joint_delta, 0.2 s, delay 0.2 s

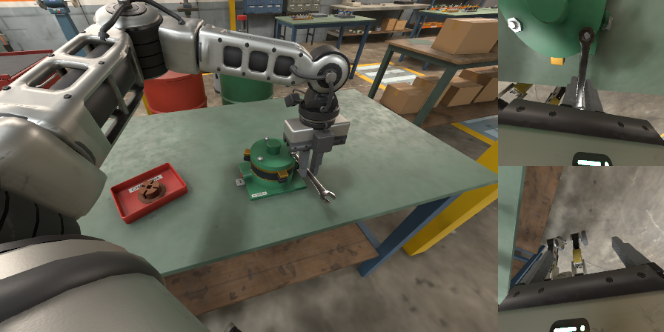R joints 118 58 -95 122 -67 98 -115, 344 -217 1066, 0 0 -100, 0 -100 0, 110. L joints 104 35 -105 99 -76 78 105, 452 114 959, -2 -9 -100, 70 -72 5, 15. Torso joints 393. Base. Head 34 43. Camera 112 44 1271, 60 41 -68, 56 -83 0

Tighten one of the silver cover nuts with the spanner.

R502498501506502500508500 L506528498529509536399485 B500500500
